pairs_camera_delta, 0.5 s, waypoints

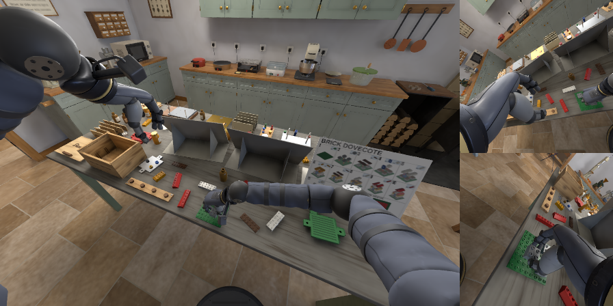R -70 256 673, 0 73 68, -92 -27 28, 26, tips 15 26 124, 23 66 125, 6 66 125, -10 43 56, -22 42 51. L -203 -56 394, 0 73 68, -15 68 -72, 43, tips 15 -18 125, 24 -76 125, 6 -76 126, -10 -40 67, -21 -39 59. Base. Head 0 43. Camera 710, 0 -73 -68

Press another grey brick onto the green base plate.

R: position x=-7 y=+2 z=+5 rotation rx=+0.0 ry=-0.5 rz=-0.1 grip=-15 thumb thumb_x=+3 thumb_y=+32 thumb_z=-13 index index_x=-2 index_y=-16 index_z=-5 middle middle_x=+0 middle_y=-16 middle_z=-6 ring ring_x=+0 ring_y=+0 ring_z=+0 little little_x=+0 little_y=+0 little_z=+0 | L: position x=+0 y=+0 z=+0 grip=+1 thumb thumb_x=+0 thumb_y=+0 thumb_z=+0 index index_x=+0 index_y=+1 index_z=+0 middle middle_x=+0 middle_y=+1 middle_z=+0 ring ring_x=+0 ring_y=+1 ring_z=-1 little little_x=+0 little_y=+0 little_z=+0 | base forward=+0 left=+0 turn_left=+0.0 | head pan=+0.1 tilt=+0.0
